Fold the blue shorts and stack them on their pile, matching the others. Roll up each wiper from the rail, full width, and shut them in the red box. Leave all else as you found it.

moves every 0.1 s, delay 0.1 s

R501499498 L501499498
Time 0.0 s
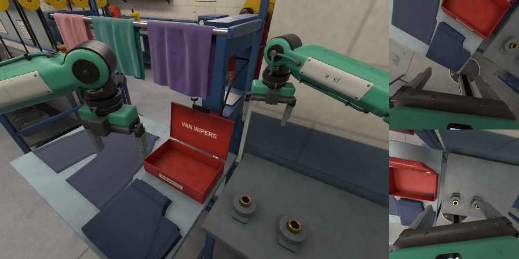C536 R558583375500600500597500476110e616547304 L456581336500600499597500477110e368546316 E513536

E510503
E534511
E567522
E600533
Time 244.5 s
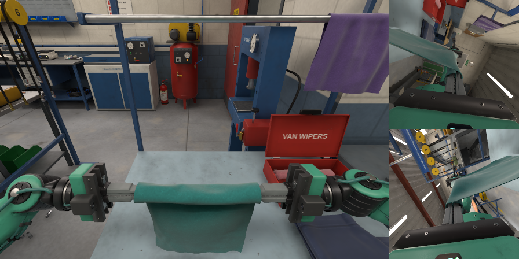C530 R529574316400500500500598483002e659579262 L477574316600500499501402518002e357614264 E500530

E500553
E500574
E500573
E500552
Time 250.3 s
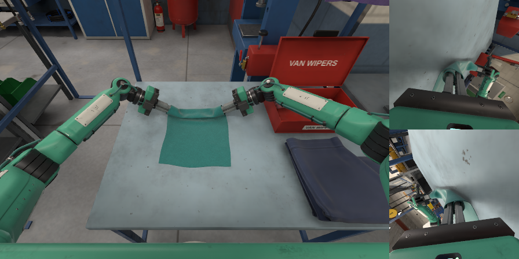C550 R529639392415553500551582474006e622588313 L479639392585553499551418526006e392611308 E500550

R504496499 L496496499
R507495499 L493495499
R508494499 L492493499
R509493499 L491493499
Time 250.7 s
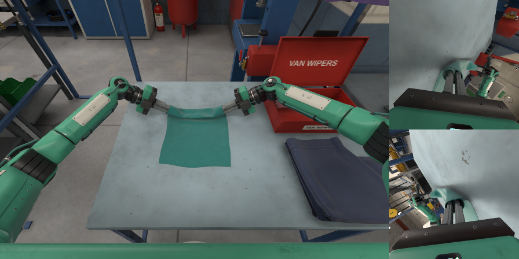C550 R532637392415553500551582474006e623588312 L476638392585553499551418526006e391610308 E500550

R509493499 L491494499
R509493499 L491494499
R509493499 L491494498
R509493499 L490493498
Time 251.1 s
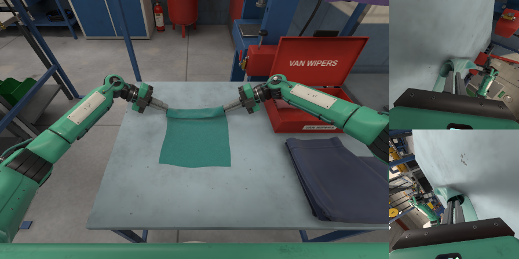C550 R536635392415553500551582474006e625586311 L472635392585553499551418526006e389609307 E500550

R508494499 L491494499
R507494499 L492494499
R506496499 L494495499
hold
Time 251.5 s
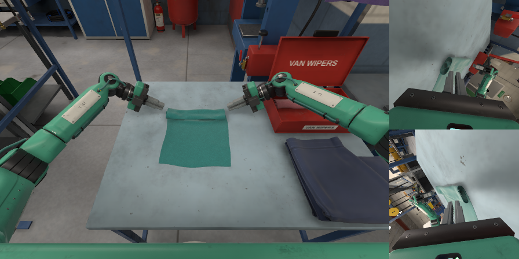C550 R539633392415553500551582474006e627585310 L469633392585553499551418526006e387608307 E500550

hold
hold
hold
R500497501501500496540 L500497502501501503540
R500495505501499492540e494486509 L500495505502501507540
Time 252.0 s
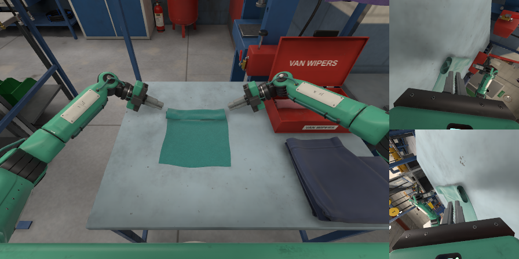C550 R539633392416555500553581474016e627585310 L469633393584554499553419525006e387607307 E500550

R499492508502498488540e490478515 L500492508502502512540
R499493510502497485500 L500493509502502516540
R499493512503498482500 L501493511503503518540
R498495511503498482500 L502495510503503518540
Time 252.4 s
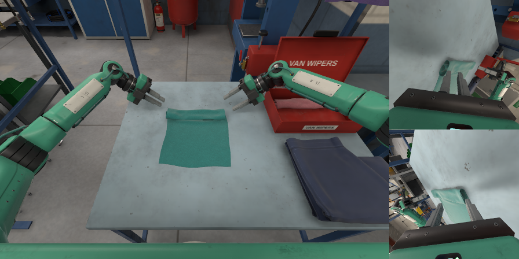C550 R539630397429571500569569478056e623575316 L469631397571570499569431520038e389599314 E500550

R497496510503497482500 L503496509503502517500
R496498509502497483500 L503498508503502517500
R495498508502498483500 L504499507502503518500
R494500507503498482500 L505499507502503518500
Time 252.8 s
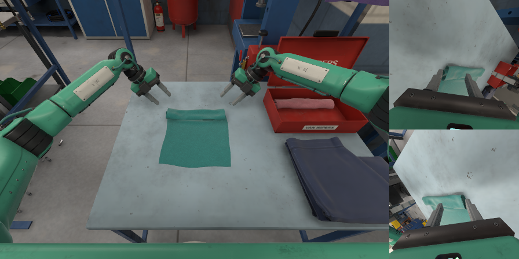C550 R538629401449586500585550483056e614566323 L470630401551586499585450515056e395591321 E500550

R492501505503496482500 L508501506502504517500
R490503505502495483500 L510503505502504517500
R487506504501495483500 L514506504502505517500
R483507504501495483500 L517508503502505517500
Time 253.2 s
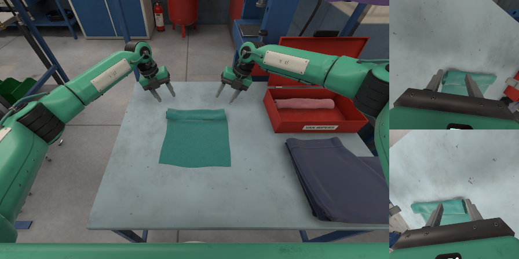C550 R533631404472596499596527490056e602560329 L475632404528596499596472508056e405584328 E500550

R479509504501495483500 L520510502501505517500
R478509503502495483500 L522511502501505517500
R481509501502495486500 L520510502501504514500
R486506500501497490500 L515507501501503510500
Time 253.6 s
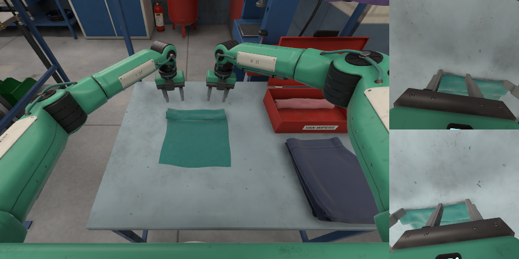C550 R525635405495600500600505498056e585558335 L483637405505600500600495501056e421580333 E500550

R492503500 L508503499501502505500
R497500499500499498500 L503500498501501502500
Re494499501
R500499498
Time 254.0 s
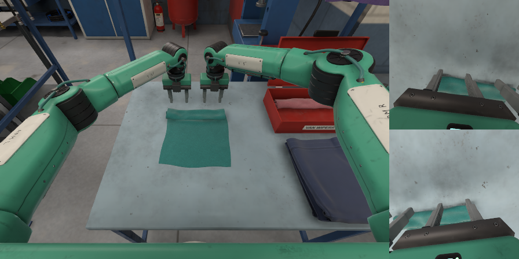C550 R523636406500600500600500499056e580557336 L485638405500600501600500499056e424579334 E500550

hold
hold
R501502497 L500503497
R501506494 L499507494
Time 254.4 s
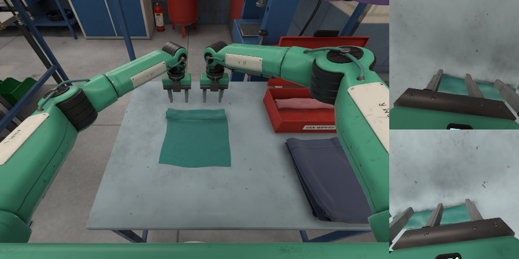C550 R523637405500600500600500499056e580557335 L485638405500600501600500499056e424580334 E500550

R500512491 L499512491
R500515489 L500514489499500500500
R500512485 L500511486
R500505483 L500505484
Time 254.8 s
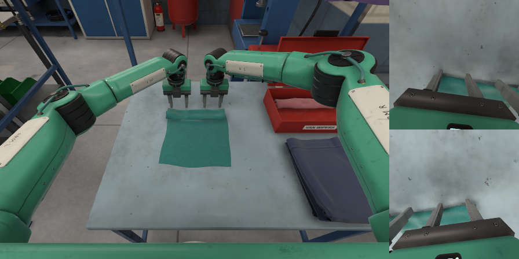C550 R523642401500600500600500499056e583559335 L485643401500600500600500499056e421583333 E500550

R500498481 L500498481
R500495480 L500494480
R500495478 L500495478
R501497477 L500497477
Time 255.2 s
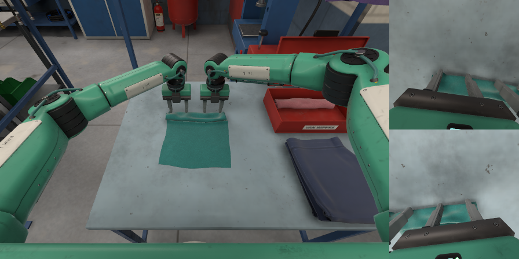C550 R523641393500600500600500499056e589556334 L485643393500600500600500499056e415584331 E500550

R500498476 L500499476
R500499476 L500499476
R500499476 L500499476
R500499478 L500499478
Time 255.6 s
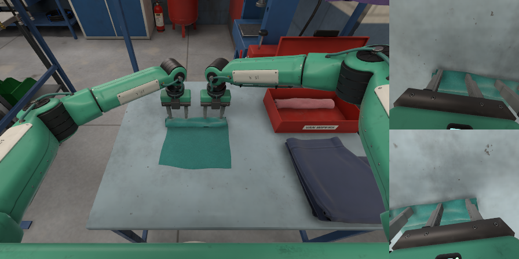C550 R523641384500600500600500499056e594554332 L485642383500600500600500499056e409585329 E500550

R500497482 L500498482
R501494487 L499495487
R501489495 L500489495
R500484502500500500500 L500484503
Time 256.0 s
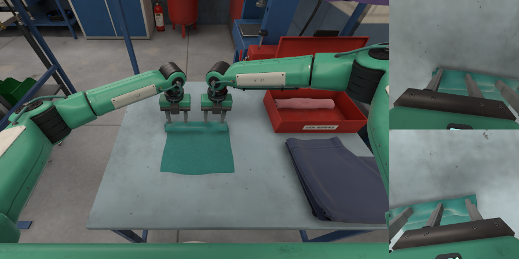C550 R523639379500600500600500499056e597552331 L485640378500600500600500499056e406585328 E500550

R499486511e493495502 L500485511
R499490517e490498503 L500490517
R500495520e488503504 L501495520
R501499521e487505504 L500498521
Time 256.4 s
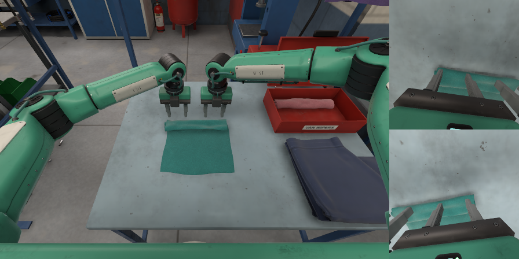C550 R523635385500600500600500499056e594551332 L485636385500600499600500499056e410582330 E500550

R500502519 L500501518
R499503515 L500503515
R500506510 L500506511
R500508506 L500508506
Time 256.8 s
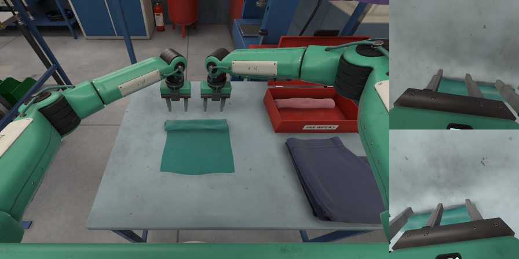C550 R523636392500600500600500499056e590553333 L485638392500600499600500499056e414582332 E500550

R500506503 L500506502
hold
hold
hold
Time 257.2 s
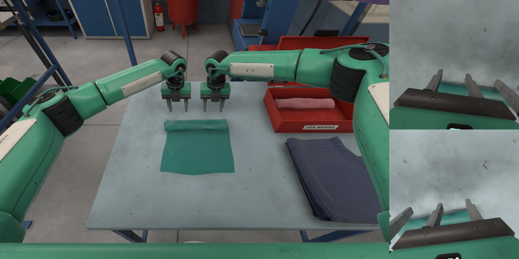C550 R523638393500600500600500499056e589554334 L485639393500600500600500499056e415582332 E500550

hold
R501499495 L500500494
R501500490 L500500489
R501501486 L500501484
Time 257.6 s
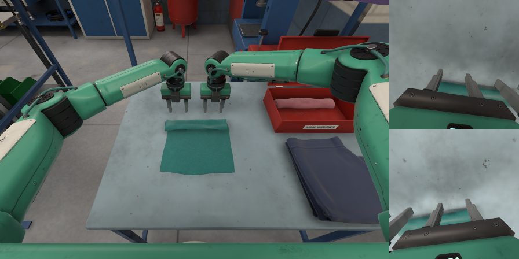C550 R523638391500600500600500499056e590554333 L485640391500600500600500499056e413583331 E500550

R500503485 L500504482501499500500
R500506485 L500507483
R500508485 L500508485500500500500
R500505484 L500504484e496509495
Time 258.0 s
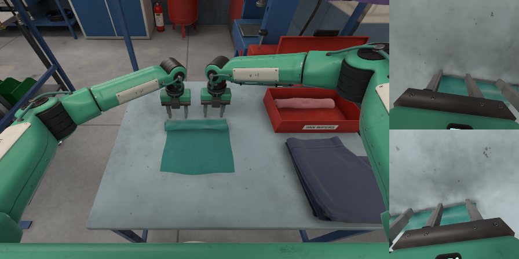C550 R523641386500600500600500499056e593554333 L485642384500600500600500500056e409585329 E500550

R500499481 L500499481
R500496479 L500497479
R500497478 L500497479
R500498478 L500498478
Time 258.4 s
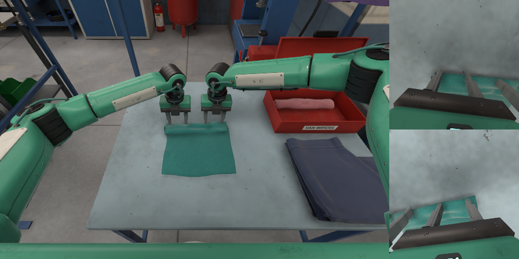C550 R523641378500600500600500499056e597553331 L485643376500600501600500499056e405588327 E500550

R500499477 L500499477
R500499476 L500500476
R500499477 L500499476
R500499479 L500499479
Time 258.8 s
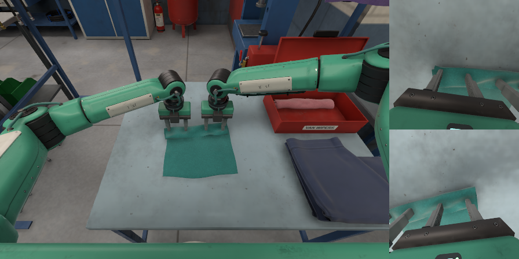C550 R523641368500600500600500499056e601551330 L485643367500600501600500499056e401589325 E500550

R500498483 L500498483
R501493488 L500494488
R501487494 L500488494
R500485503 L500484503
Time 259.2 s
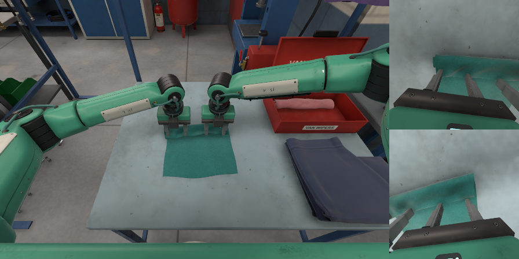C550 R523639363500600500600500499056e603550329 L485640362500600500600500499056e399588325 E500550

R500486512 L500485512
R499491517 L500491518
R500496519e492500503 L500496519
R500499519e490502504 L500498519
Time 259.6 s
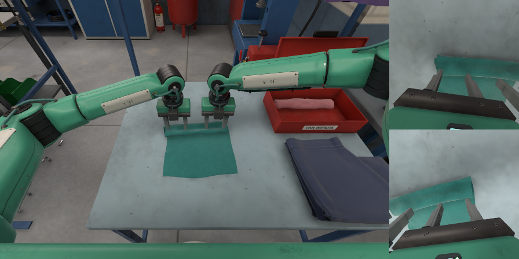C550 R523635370500600500600500499056e601548330 L485636368500600500600500499056e402586326 E500550

R500499519e490503504 L500498519
R500501517 L500501518
R500504515 L500504515
R500507510 L500507510
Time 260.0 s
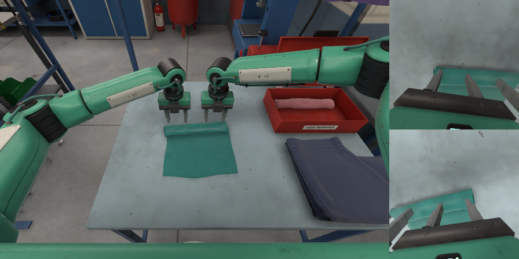C550 R523636378500600500600500499056e598549331 L485637376500600500600500499056e405585328 E500550

R500508506 L500508505
R500505502 L500506502
hold
hold
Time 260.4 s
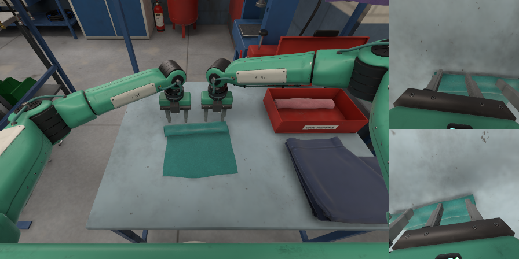C550 R523638379500600500600500499056e597551331 L485640378500600500600500499056e406586328 E500550

hold
R500499504 L499499501
R500499509 L499499504
R499500512 L500499506
R499502512 L500500506
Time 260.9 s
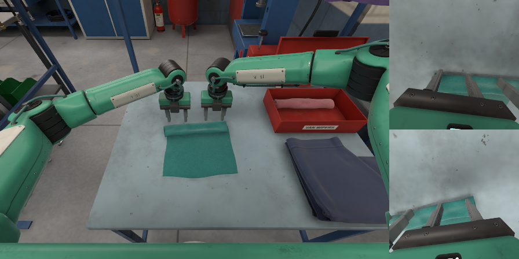C550 R523638382500600500600500499056e595552332 L485640379500600500600500499056e407585328 E500550

R500508507 L500507503
R500513501 L500513499
R500511493 L500511493
R500504487 L500504487
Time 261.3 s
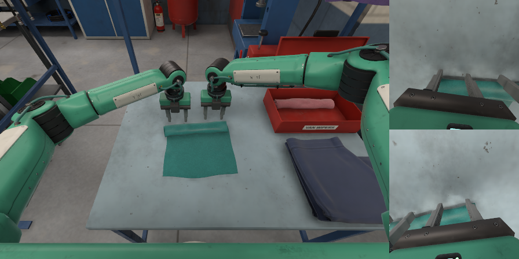C550 R523642384500600500600500499056e594555332 L485643380500600500600500499056e407587328 E500550

R500498483 L500499483
R500496482 L500496481
R500496482 L500496482
R500497481 L500498482
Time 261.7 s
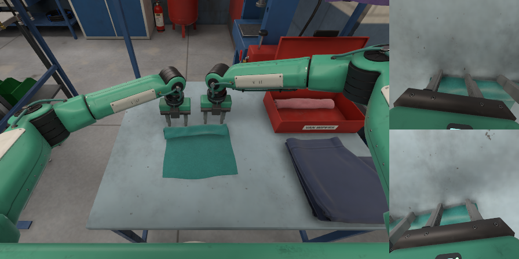C550 R523642378500600500600500499056e597553331 L485643374500600500600500499056e404588327 E500550

R500498480 L500499482
R501499479e505496498 L500499481
R501499479 L500499482
R500499479 L500499482
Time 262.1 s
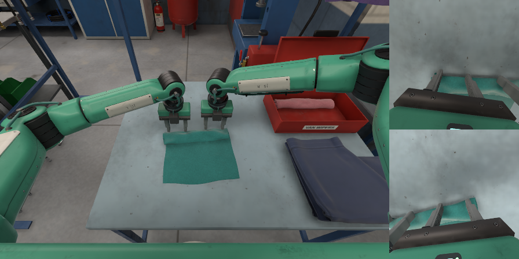C550 R523642370500600500600500499056e600551330 L485643366500600500600500499056e401588325 E500550

R500500480 L500499484
R500500481 L500500485
R500499485 L500499488
R500497489 L500497490
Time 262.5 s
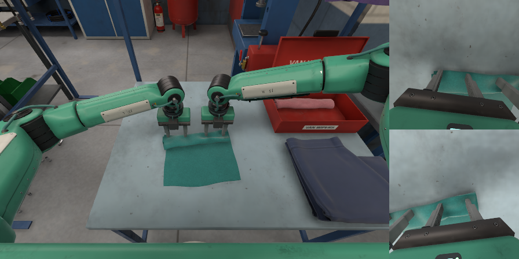C550 R523642362500600500600500499056e602550329 L485643360500600500600500499056e399589324 E500550

R500491493 L500491494
R500485498 L500485499
R500484506 L500484506
R500488513 L500488512
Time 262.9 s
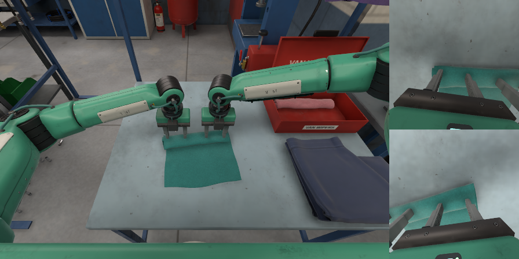C550 R522638360500600500600500499056e603548329 L484639359500600500600500499056e398587325 E500550

R500493517 L500493515
R500497517 L500497515
R500499517 L500499514
R500499517e490500504 L500499514
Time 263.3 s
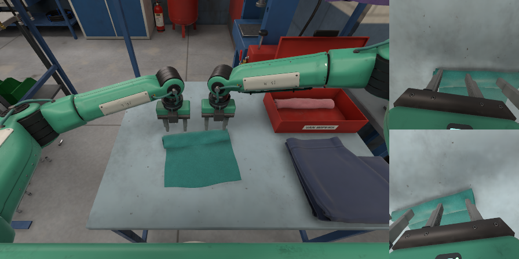C550 R523635368500600500600500499056e601548329 L484637365500600500600500499056e401585326 E500550

R500499517e491501504 L500498513e508501503
R500499517501500500500 L500499512e508501503
R500502514 L500503511e507503502
R500504512 L500505511
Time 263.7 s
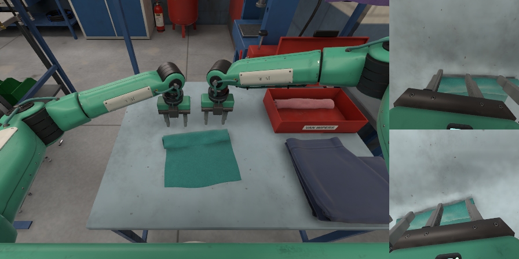C550 R523636375500600500600500499056e598549331 L485637371500600500600500499056e403586327 E500550

R500507508 L500507508
R500508505 L500507505
R500505501
hold
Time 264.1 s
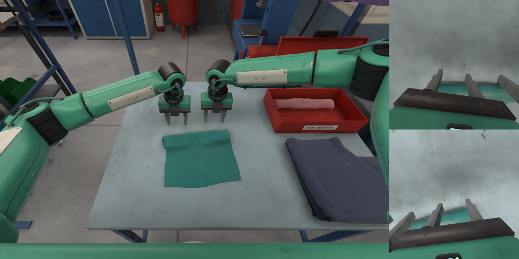C550 R523639378500600500600500499056e597551331 L485640374500600500600500499056e404587327 E500550

L500499499
hold
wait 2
R500499500
hold
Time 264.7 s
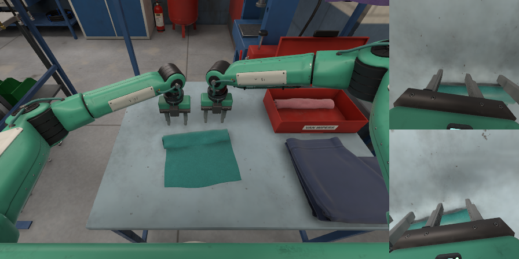C550 R523639378500600500600500499056e597551331 L485640374500600500600500499056e404587327 E500550

hold
hold
R499503495500495500500 L499503491500495500500
R499507491500490500500 L498507484500490500500
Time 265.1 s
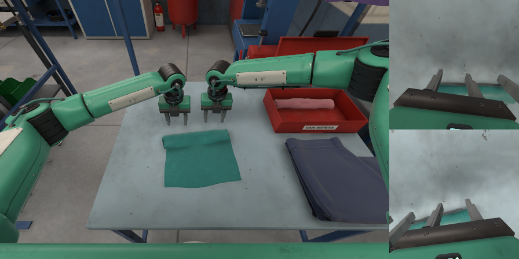C550 R522640378500600500600500502056e597552331 L484641373500600500600500502056e404587327 E500550

R500510489500490500500 L499511483500491500500
R500511488500493500500 L500512486500494500500
R501508488 L501508488
R502502488 L501502487500499500500
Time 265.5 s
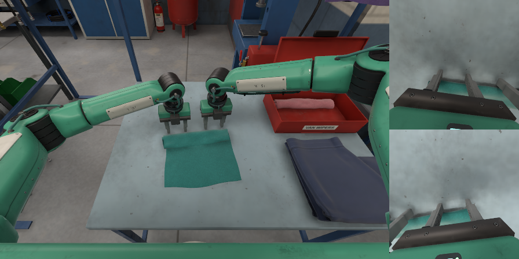C550 R523644374500600500599500512056e598554331 L484645367500600500599500512056e402591325 E500550

R503494484 L501494484
R503488481 L502489480
R503489479 L503489479
R503492477 L503492478
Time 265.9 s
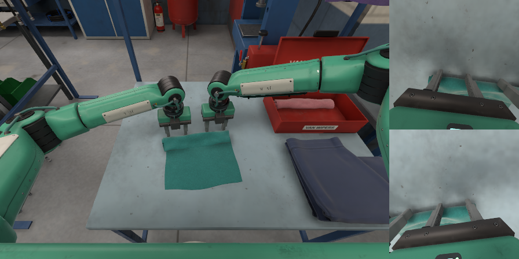C550 R523641367500600500599500512056e602551329 L485642360500600501599500512056e399590324 E500550

R504496471 L503496474
R504498466e510494495 L504498469
R505499467e507494496 L504499470
R504498473 L503499474
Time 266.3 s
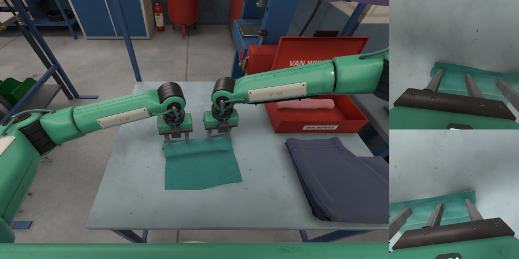C550 R525640354500600501599500512056e607548327 L486641349500600501599500512056e397591323 E500550

R502497479 L502497481
R502494486 L502494487
R500488498 L500488499
R498484510 L499484510
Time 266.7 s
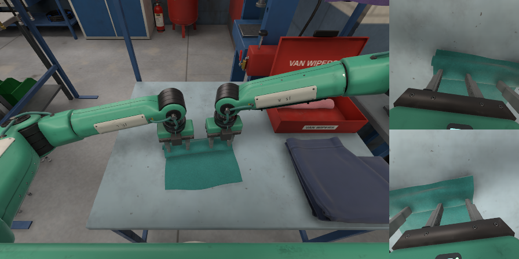C550 R526637349500600500599500512056e609546326 L487639344500600501599500512056e397591323 E500550

R497488520 L497488519
R496495525 L497495522
R496499526 L497499523
R496500526 L497500523
